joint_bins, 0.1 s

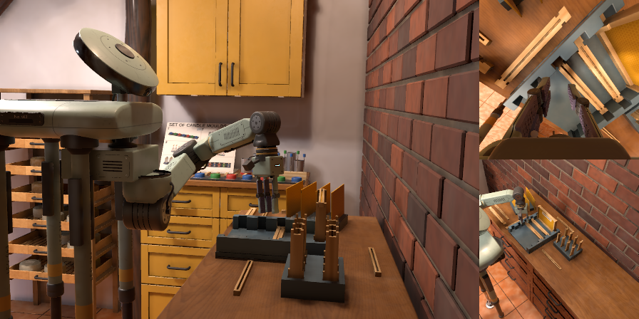R joints -90 105 57 120 58 101 93, 554 128 98, 9 -9 -99, 72 -68 13, 32. Torso joints 609. Base. Camera 707 -1307 411, -17 98 -12, 99 17 2

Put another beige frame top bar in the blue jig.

120 129 132 124 126 128 162 67 128 128 128 128
